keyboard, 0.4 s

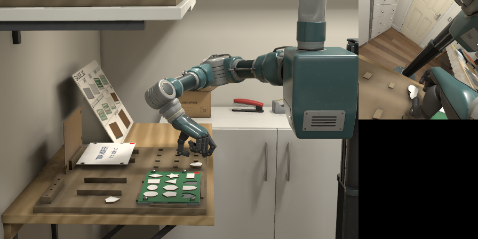R 45 522 1731, 0 100 0, 97 0 -22, 22, tips 17 21 107, 17 73 107, 7 43 74, -10 40 66, -21 39 60. Base. Camera 571, 0 23 97, 100 1 0

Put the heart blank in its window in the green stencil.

> d1 f6 thumb -1 -1 -1 index -1 2 0
